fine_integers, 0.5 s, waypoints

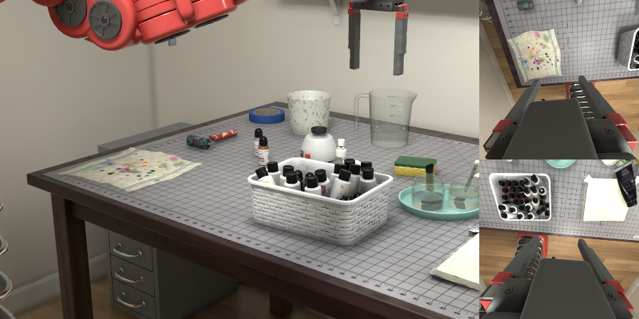R 605 -365 367, 0 0 -100, 0 -100 0, 80. L 660 269 349, 0 0 -100, 0 -100 0, 80. Camera -584 -1137 641, 70 65 -30, 68 -74 -2
60533,-36527,36663,-31406,9,28,8000,65962,26937,34916,31410,0,-13,8000

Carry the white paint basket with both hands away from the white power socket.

63683,-34740,30170,-31102,-428,-286,8000,66495,15323,30203,30745,454,350,8000
